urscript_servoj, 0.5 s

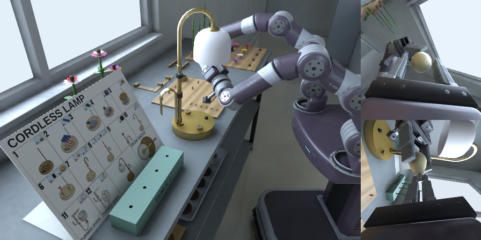R joints 26 17 30 68 -93 -89 137, 557 -181 1012, 42 91 -6, -26 18 95, 13. L joints -17 21 27 85 -54 -76 0, 535 -137 1001, 32 -91 25, 70 41 59, 62. Torso joints 451. Base. Camera 637 920 1421, 0 -84 -55, -100 0 0
servoj([0.4485, 0.2917, 0.5243, 1.1902, -1.6303, -1.5579, 2.3850]) # right
rq_move(221) # right
servoj([-0.2936, 0.3675, 0.4627, 1.4855, -0.9359, -1.3212, 0.0023]) # left
rq_move(87) # left
set_torso([0.451])
set_base([0.000, 0.000, 0.0000])

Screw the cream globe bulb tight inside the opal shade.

servoj([0.4488, 0.2920, 0.5241, 1.1901, -1.6302, -1.5589, 2.3851]) # right
rq_move(231) # right
servoj([-0.3331, 0.3957, 0.4406, 1.4418, -0.9087, -1.2704, 0.0145]) # left
rq_move(160) # left
set_base([0.000, 0.000, 0.0002])
